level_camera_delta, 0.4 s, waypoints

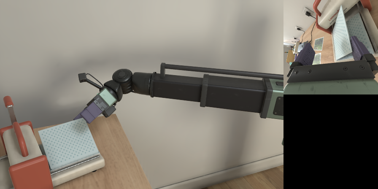R -177 465 701, -63 35 -69, -40 62 68, 94. Camera 1401, 0 48 88, 100 0 0

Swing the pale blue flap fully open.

R555498410505503507500
